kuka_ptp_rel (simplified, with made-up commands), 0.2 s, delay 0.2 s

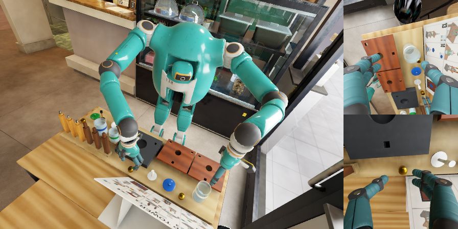R joints 81 28 -72 58 77 -79 -32, 568 -91 79, 0 0 -100, 19 98 0, 51, tips 0 -36 145, 12 32 147, -12 32 147. L joints 73 56 -51 78 -102 94 9, 555 284 196, 0 0 -100, 90 -43 0, 88, tips 0 53 146, 12 -52 147, -12 -52 147. Torso joints 467. Base. Camera 923 95 751, -74 -9 -67, -25 96 15

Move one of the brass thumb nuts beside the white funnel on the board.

R: PTP_REL {A1 -0.09, A2 -0.07, A3 -0.02, A4 -0.22, A5 -0.03, A6 0.13, A7 -0.17}
R: GRIP(52.1)
L: PTP_REL {A1 0.49, A2 -3.60, A3 -0.93, A4 -5.10, A5 -1.35, A6 -1.43, A7 3.16}
L: GRIP(88.2)
